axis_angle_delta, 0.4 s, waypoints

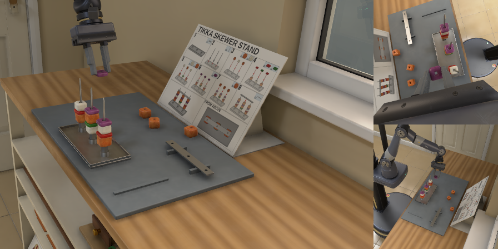R 517 32 196, 2 -41 -91, -100 -5 0, 30. Base. Camera 56 -1072 585, 51 75 -42, 84 -54 6

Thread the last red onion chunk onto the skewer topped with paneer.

position: -5.3 3.8 1.1; rotation: 0.02 0.23 -0.97 3.2; gripper: 2.6
base: 0.0 0.0 0.0
